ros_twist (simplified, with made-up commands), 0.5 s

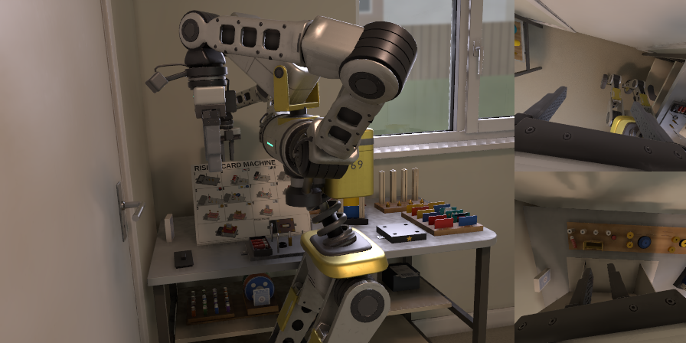R 168 -692 1022, 0 0 -100, -96 -27 0, 26. L 270 301 1179, 0 0 -100, 0 -100 0, 110. Base. Camera 301 1035 1293, -14 -97 -19, -99 16 -6

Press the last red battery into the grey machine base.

right_twist: {linear: {x: 0.000, y: 0.000, z: 0.000}, angular: {x: 0.00, y: 0.00, z: 0.00}}
right_gripper: {position: 0.026}
left_twist: {linear: {x: 0.000, y: 0.000, z: 0.000}, angular: {x: 0.00, y: 0.00, z: 0.00}}
left_gripper: {position: 0.110}
cmd_vel: {linear: {x: 0.198, y: 0.002}, angular: {z: 0.011}}
